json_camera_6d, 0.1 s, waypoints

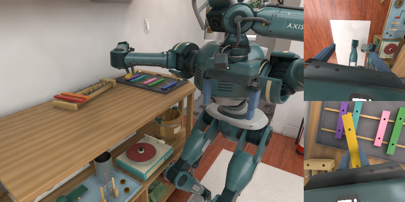R -148 -200 1389, 14 66 74, 97 5 -23, 27. L 192 14 510, 4 91 41, -65 -29 70, 110. Base. Camera 476, -4 -91 -41
{"right": {"position": [-0.148, -0.200, 1.389], "rotation": [0.190, -0.752, 0.631, 0.972, 0.051, -0.232], "gripper": 0.027}, "left": {"position": [0.192, 0.014, 0.510], "rotation": [-0.760, 0.290, -0.582, -0.649, -0.286, 0.705], "gripper": 0.110}, "base": [0.000, 0.000, 0.000]}

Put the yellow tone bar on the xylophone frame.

{"right": {"position": [-0.198, -0.182, 1.352], "rotation": [-0.031, -0.754, 0.657, 0.999, -0.048, -0.007], "gripper": 0.000}, "left": {"position": [0.192, 0.013, 0.509], "rotation": [-0.760, 0.291, -0.581, -0.649, -0.286, 0.705], "gripper": 0.110}, "base": [0.000, 0.000, 0.000]}
